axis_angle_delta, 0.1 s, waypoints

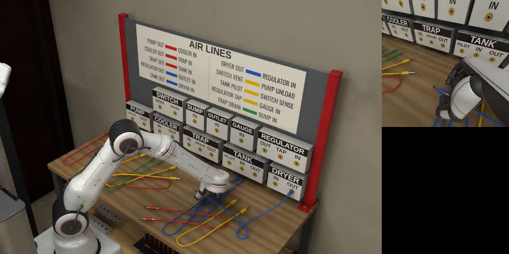R 625 -152 34, -5 47 -88, 99 11 0, 21, tips 24 37 155, 24 96 157, 9 62 105, -14 57 94, -31 56 85. Base. Camera -510 -989 1251, 66 53 -53, 62 -78 0

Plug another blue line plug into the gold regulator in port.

position: 0.8 0.6 -2.0; rotation: 0.04 -0.05 1.00 0.4; gripper: 1.2; thumb: 0.0 0.7 -0.2; index: 0.0 -0.6 -0.2; middle: 0.0 0.0 -0.1; ring: 0.0 0.1 -0.1; little: 0.1 0.0 -0.1
base: 0.0 0.0 0.0
